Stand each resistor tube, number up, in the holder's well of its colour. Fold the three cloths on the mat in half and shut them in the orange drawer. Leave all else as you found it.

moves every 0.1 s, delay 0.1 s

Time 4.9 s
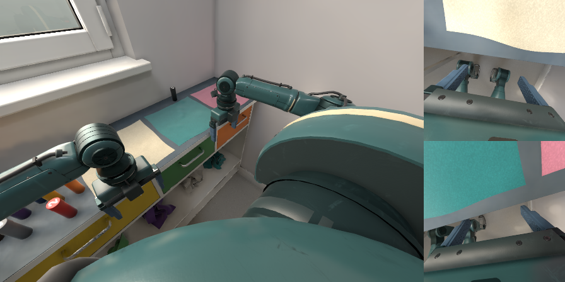C544 R511607369500600500574500568110e579558336 L450600296500600501573499568110e396554245 E457545

hold
E509500
E532498
E565496
E600495
E626493
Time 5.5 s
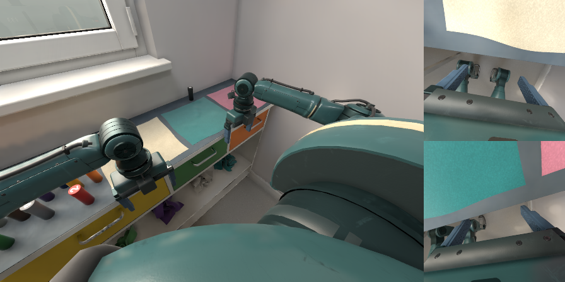C544 R532607365500600500583500555110e594558322 L461601303501600501583499556110e399554261 E466545

E640493
E640493
E626494
E599495
E562496
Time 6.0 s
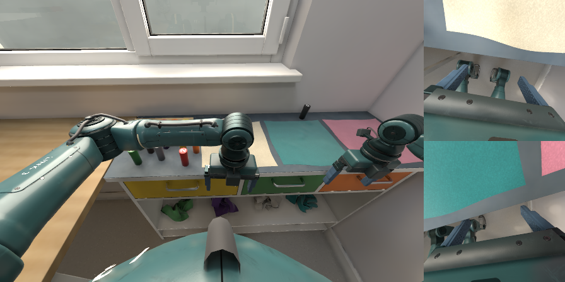C542 R611608312500600500599500489110e630559239 L516601310501600500599499489110e442555317 E506543

hold
hold
hold
hold
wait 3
R500497500e500497500 L500497500e500497500
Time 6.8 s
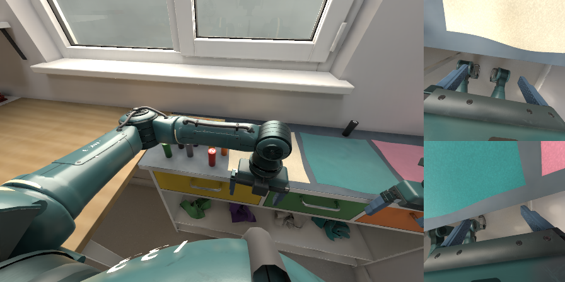C541 R622608293500600500596500473110e630559218 L529601306501600500597499474110e456555325 E515542

R500490500e500490500 L500490500e500490500
R500482500e500482500 L500482500e500482500
R500476500e500478500 L500476500e500477500
R500472500e500476500 L500472500e500475500
R500474500e500476500 L500473500e500475500
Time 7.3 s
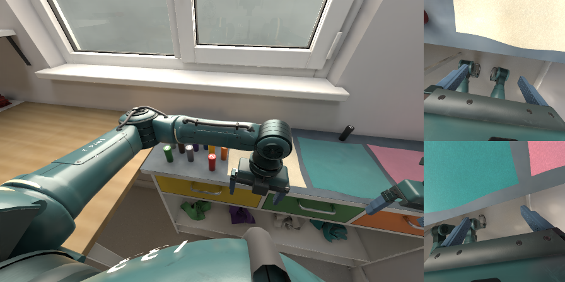C541 R623607293500600500596500473110e630560218 L529601306501600500597499474110e456556325 E515542

R500475500e500476500 L500476500e500476500
R500477500e500477500 L500478500e500477500
R500477500e500477500 L500478500e500477500
R500477500e500477500 L500477500e500477500
R500477500e500477500 L500476500e500477500
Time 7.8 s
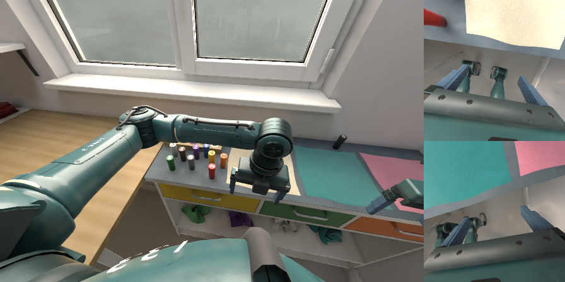C541 R622606293500600500596500473110e630560218 L529600306501600500597499474110e456556325 E515542

R500478500e500477500 L500478500e500478500
R500483500e500478500 L500483499e500480500
R500490500e500485500 L500490499e500486499
hold
hold
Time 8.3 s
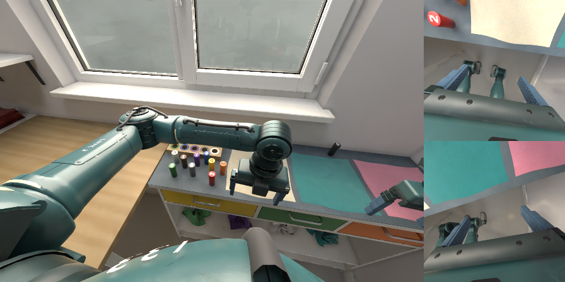C541 R622608293500600500596500473110e630559218 L529602306501600500597499474110e456555325 E515542

L500500501
hold
hold
L496498502
L490496505500500500493
L479492510
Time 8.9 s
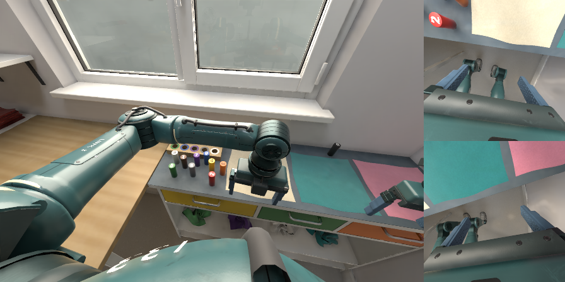C541 R622608293500600500596500473110e630559218 L527601306501600500597499474110e456555325 E515542

L471489515500500500489
L466487517
L465487517500500501495
L465487517
L465487518499500500494
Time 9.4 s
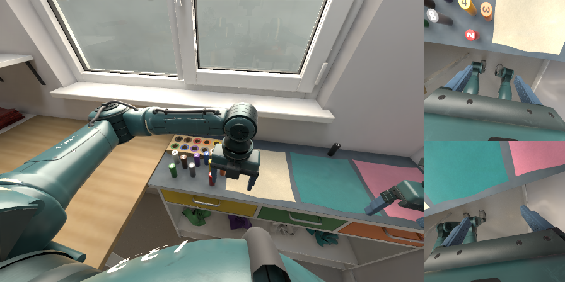C541 R622608293500600500596500473110e630559218 L512595314501600500597499474091e440552326 E515542

L465487518
L465487518500500501494
L465487517
L465487518500500500494
L465487518
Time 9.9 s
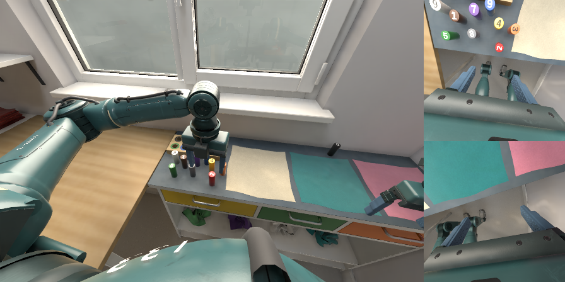C541 R622608293500600500596500473110e630559218 L493588324501600500596499474075e421548323 E515542

L465487518500500501494e470488488
L465487517
L465487518500499500495
L466487517
L468488516
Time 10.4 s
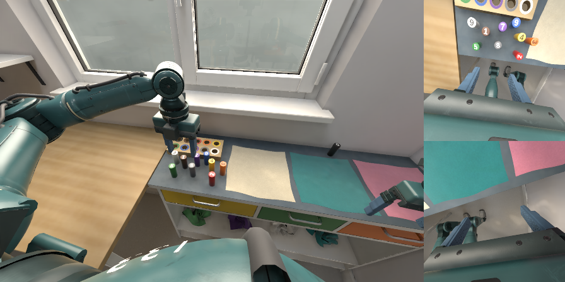C541 R622608293500600500596500473110e630559218 L474581333501600500597499474062e405544316 E515542

L476491512500500501500
L485495508
L494498504
L498499501500500500497
L500500500500500500497
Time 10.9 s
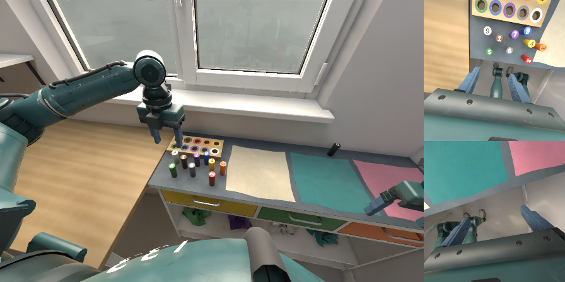C541 R622608293500600500596500473110e630559218 L465578337500600500597500474062e398542311 E515542

L500500500
hold
hold
L505503500501500500500
L511508499503500499496
L521515498506499499500
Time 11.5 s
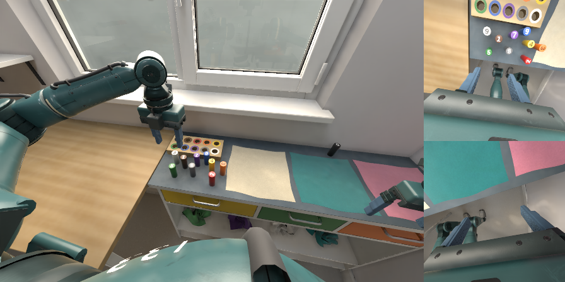C541 R622608293500600500596500473110e630559218 L467579337500600501597500474056e398542312 E515542

L529521498509498498496
L535524498510497498500
L536525498510497498496
L537525498510497497500
L536525497511498497496e526512511
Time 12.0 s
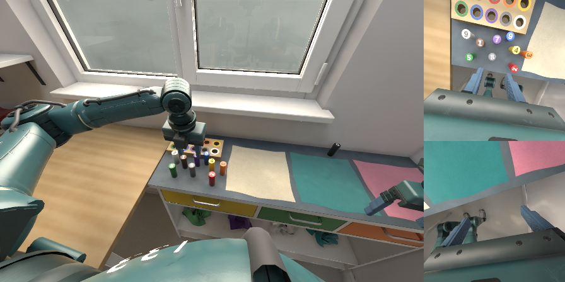C541 R622608293500600500596500473110e630559218 L483590336503599517598501479047e407548317 E515542

L535524497511498497500e527513510
L533522498510498498500e528514509
L525517499507498498500e522511506
L515510499504499498500e513506503
L507504499502500499500
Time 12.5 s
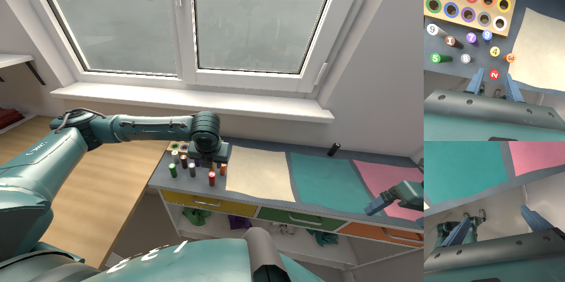C541 R622608293500600500596500473110e630559218 L499601335506594533598500483043e421555322 E515542

hold
hold
hold
L499503501
L499507501
L499514500
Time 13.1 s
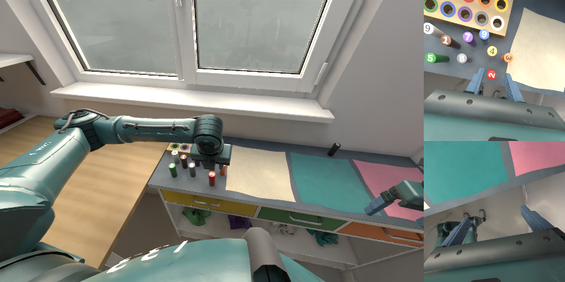C541 R622608293500600500596500473110e630559218 L500602335506594534598500482043e422555322 E515542

L499518499
L499521500
L499522500
L499522500
L499520500
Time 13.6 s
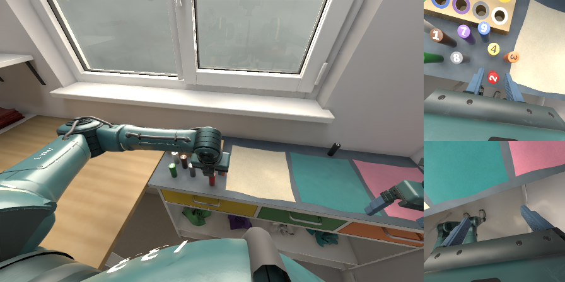C541 R622608293500600500596500473110e630559218 L499611335506594533598500482043e421560321 E515542

L499515500
L500510500
hold
hold
hold
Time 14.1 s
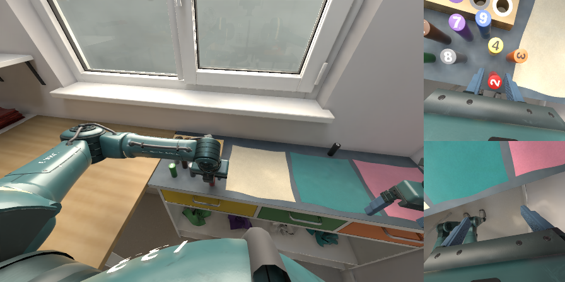C541 R622608293500600500596500473110e630559218 L499618335506594533598500482043e421563319 E515542

L500500500500500500495
hold
L500500500500500500495
hold
L500500500500500500495
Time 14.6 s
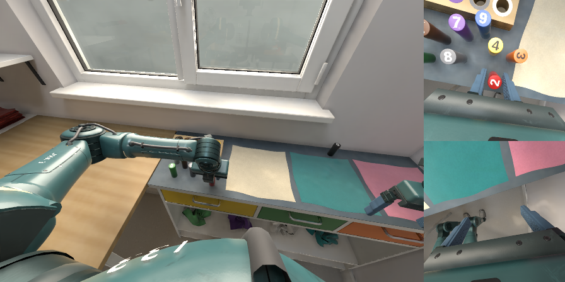C541 R622608293500600500596500473110e630559218 L499618335506594533598500482034e421563319 E515542

hold
L500500500500500500495
hold
L500500500500500500495
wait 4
L500500500500500500505
hold
hold
L500494500
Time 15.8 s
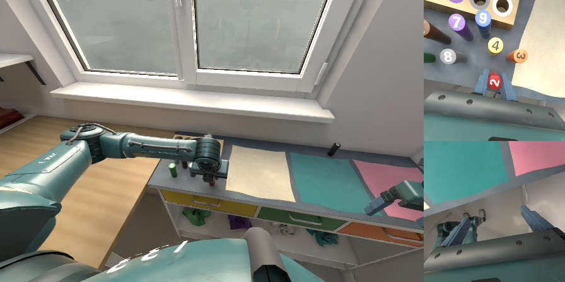C541 R622608293500600500596500473110e630559218 L499618335506594533598500482024e421563319 E515542

L500486500e500491503
L500473501e500484505
L500463500
L500457501
L499457504
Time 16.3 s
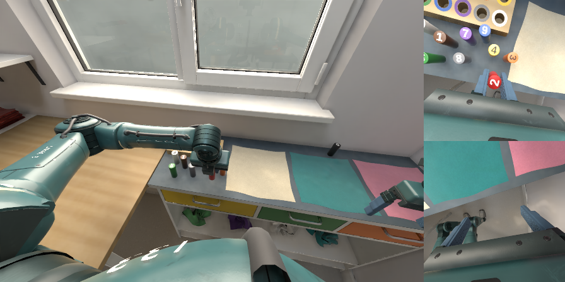C541 R622608293500600500596500473110e630559218 L499606335506594534598500482024e421558321 E515542

L495465515
L491476528
L488488538
L487497542
L486501544e493495498
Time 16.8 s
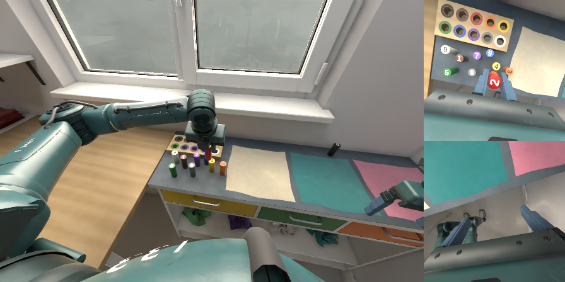C541 R622608293500600500596500473110e630559218 L495593348506594533598500482024e419550322 E515542

L486501544e495494499
L486500544
L486501543
L486501543
L486502543
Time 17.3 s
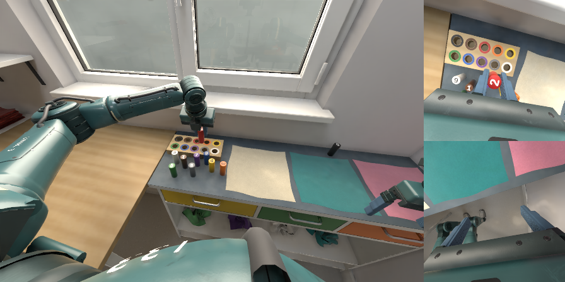C541 R622608293500600500596500473110e630559218 L488593371506594533598500482024e417548321 E515542

L487505543
L488511539
L492523527
L496533513
L499531504e503511499
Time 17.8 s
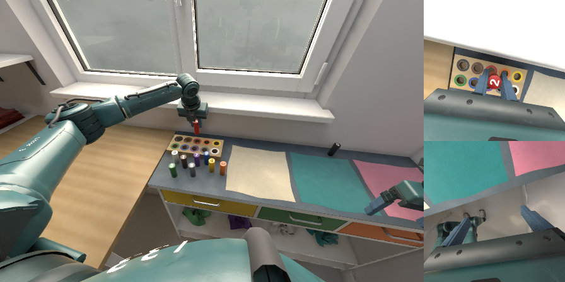C541 R622608293500600500596500473110e630559218 L482600389506594533598500482024e421550323 E515542

L500520500e500504499
R500500500 L500509500e499501499
Le501503500
hold
hold
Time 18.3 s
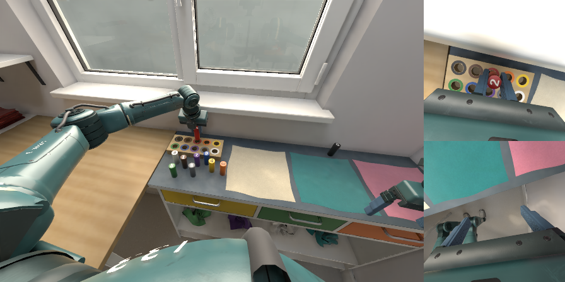C541 R622608293500600500596500473110e630559218 L481607390506594534598500482024e422553322 E515542

L500500499
L499502499
L498504499
L499506500
L500506500
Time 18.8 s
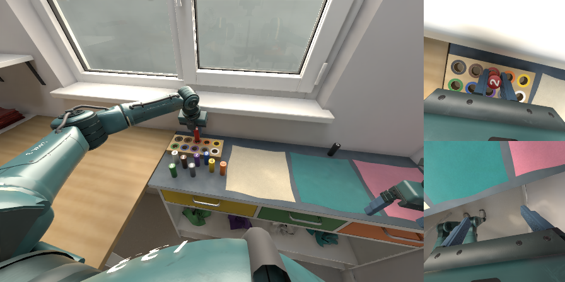C541 R622608293500600500596500473110e630559218 L481608390506594534598500482024e421554322 E515542

L500506500
L500506500
L500506500
L501506500
L500506500
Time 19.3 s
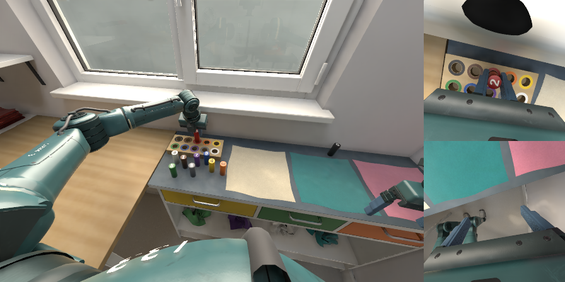C541 R622608293500600500596500473110e630559218 L481612390506594534598500482024e422556322 E515542

L500506500
L500506500
L500506500
L500505500
L500505500
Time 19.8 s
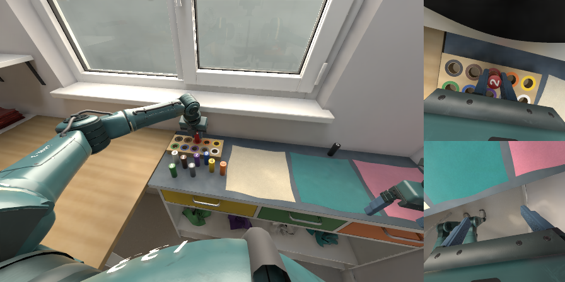C541 R622608293500600500596500473110e630559218 L481615390506594534598500482024e422557322 E515542

L500504500
L500504500
L500503500
L500503500
L500504500
L500500500
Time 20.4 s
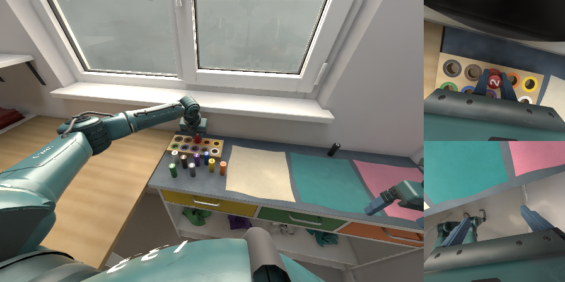C541 R622608293500600500596500473110e630559218 L481616390506594534598500482024e422558322 E515542

hold
hold
hold
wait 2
L500500500500500500510
hold
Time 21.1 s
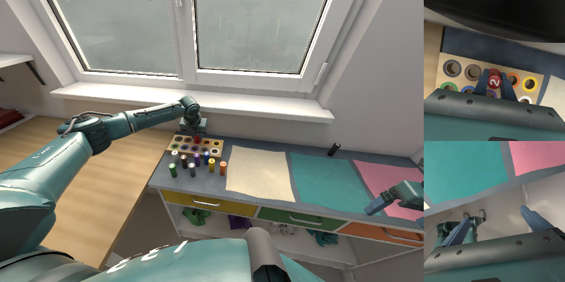C541 R622608293500600500596500473110e630559218 L481616390506594534598500482024e422558321 E515542

hold
hold
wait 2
L500495500
L500488500
L500476500
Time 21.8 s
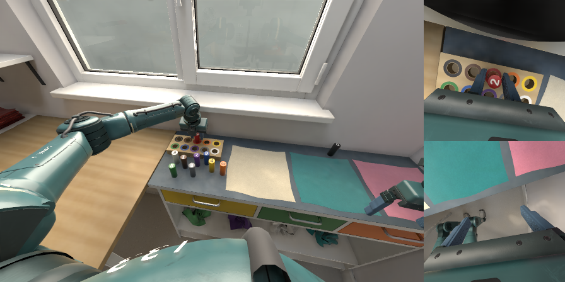C541 R622608293500600500596500473110e630559218 L481615390506594534598500482034e422558321 E515542

L500468499
L505465493
L510470485
L517482476
L521494470
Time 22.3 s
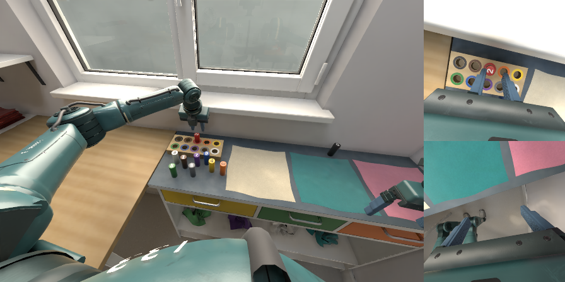C541 R622608293500600500596500473110e630559218 L484600385506594534598500482034e421552322 E515542

L523501467e503500501
L523502466
L523501466
L523501466
L523501466
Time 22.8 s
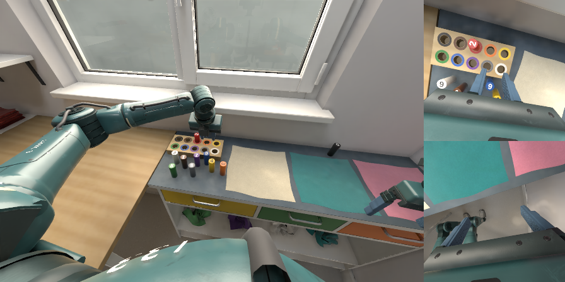C541 R622608293500600500596500473110e630559218 L496600368506594534598500482034e422553323 E515542

L523502466
L523503466
L522505468
L517516475e513507501
L511528484500499500500
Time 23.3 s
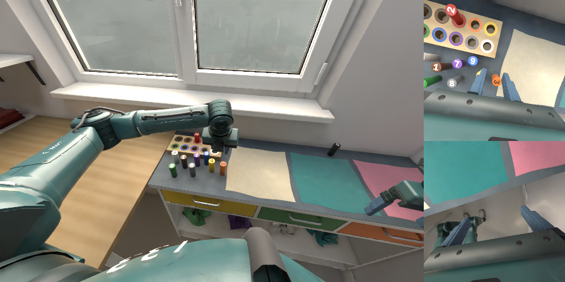C541 R622608293500600500596500473110e630559218 L508601351506594534598500482034e430556324 E515542

L506536491
L502536497
L500528499
L500517500
L500508500
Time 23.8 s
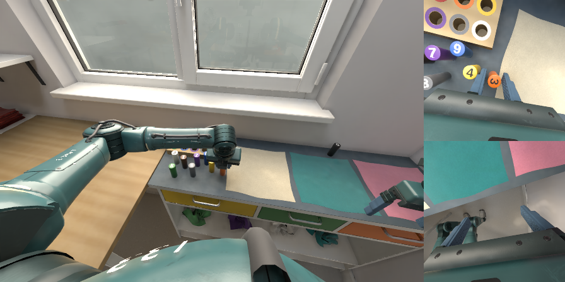C541 R622608293500600500596500473110e630559218 L510618347506594534599500483034e432563322 E515542

hold
hold
hold
L500499500500500499495
hold
L500500500500500500495
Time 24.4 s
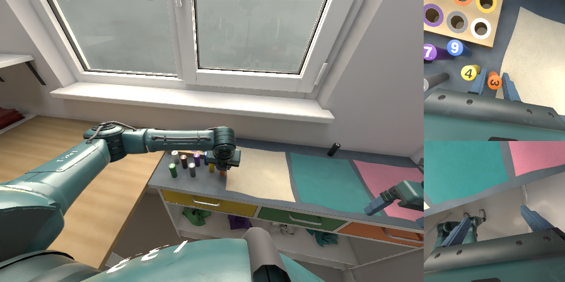C541 R622608293500600500596500473110e630559218 L510619348506594534599500483030e432564322 E515542

hold
L500500500500500500495
hold
hold
L500500500500500500505
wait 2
L500495500
L500487500
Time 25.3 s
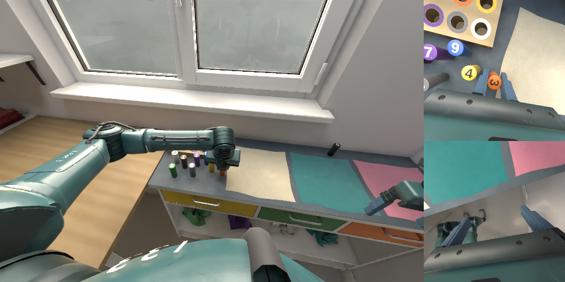C541 R622608293500600500596500473110e630559218 L510619348506594534599499483024e432564322 E515542

L500474501
L500463501e500480506
L500456501
L499457502
L494465513
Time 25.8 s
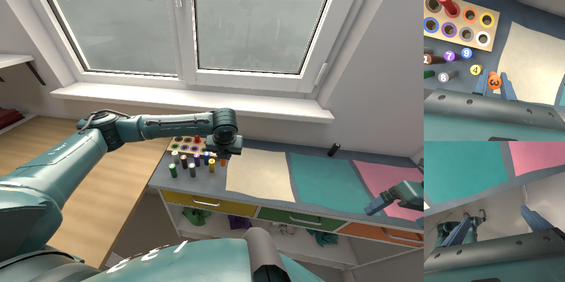C541 R622608293500600500596500473110e630559218 L510602348507594534599499483024e432557324 E515542

L489475526
L485487536
L484496540
L483500542
L482500542
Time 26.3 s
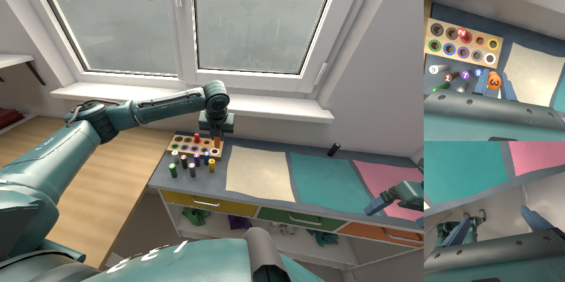C541 R622608293500600500596500473110e630559218 L503593363506594533599499483024e429551325 E515542

L483500542
L483501541e500494501
L484508537
L486517532
L492530519
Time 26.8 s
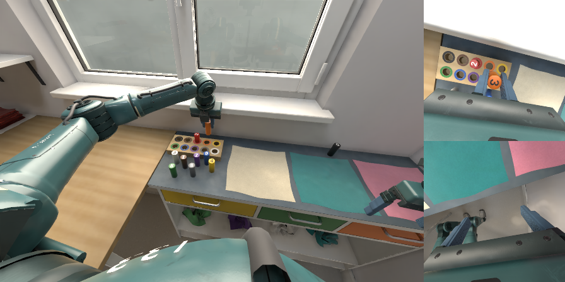C541 R622608293500600500596500473110e630559218 L494595384506594533599499483024e428549325 E515542

L497537507
L500531500
L501520499
L501509500
hold
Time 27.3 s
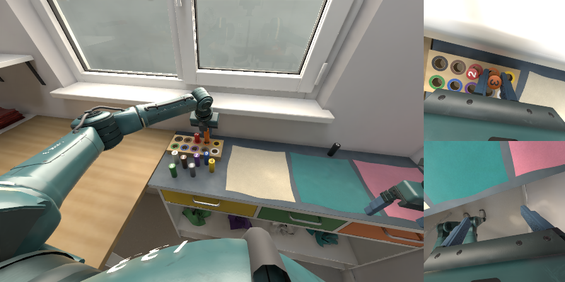C541 R622608293500600500596500473110e630559218 L493609388506594534599500483024e430556324 E515542

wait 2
L500501499
L499503499
L499505500
L500506500
L500506500
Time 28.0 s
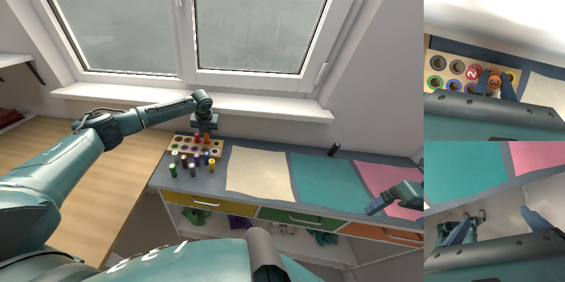C541 R622608293500600500596500473110e630559218 L493610388506594534599500483024e430557324 E515542

L500506500
L500506500
L500506500
L500505500
L500505500
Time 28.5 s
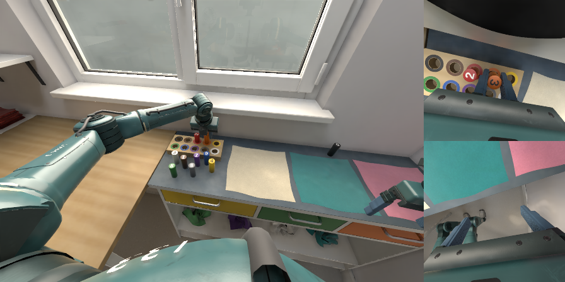C541 R622608293500600500596500473110e630559218 L493614388506594534599500483024e430558323 E515542

L500504500
L500504500
L500504500
L500504500
L500504500
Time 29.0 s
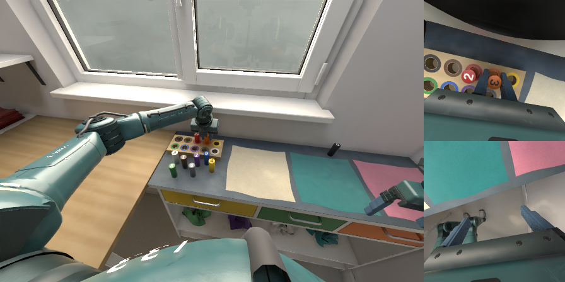C541 R622608293500600500596500473110e630559218 L493616388506594534599500483024e430559323 E515542

L500504500
hold
L500503500
L500500500
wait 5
L500500500500500500510
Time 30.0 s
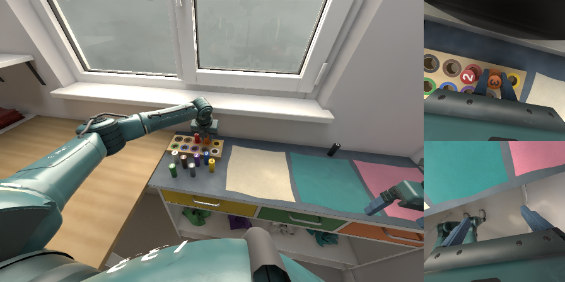C541 R622608293500600500596500473110e630559218 L493617388506594534599500483024e431560323 E515542

hold
hold
hold
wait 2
L500495500
L500489500
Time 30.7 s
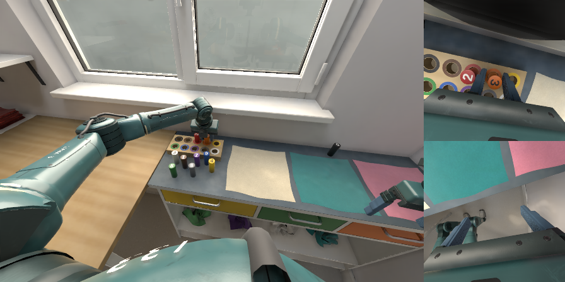C541 R622608293500600500596500473110e630559218 L493617388506594534599500483034e431560323 E515542

L500478500
L500470499
L501466494500501500500
L502469488500502500500
L504480477499504500500
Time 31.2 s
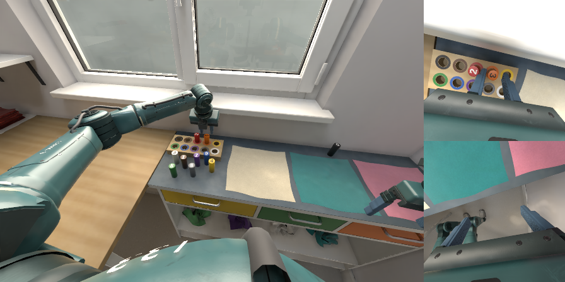C541 R622608293500600500596500473110e630559218 L493603386507594534598500482034e429555324 E515542

L506492468499506500500
L506500463499507501500e485499496
L506501462500507500500
L506501462500507500500
L506502462499507500500
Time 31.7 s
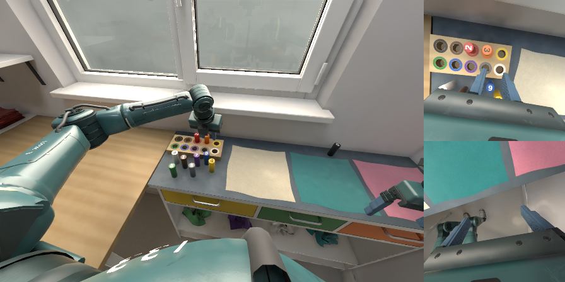C541 R622608293500600500596500473110e630559218 L496600369510594533596500471034e422554322 E515542

L506504463499508501500
L506508465499507500500
L505519474500505500500
L503529485
L501535493
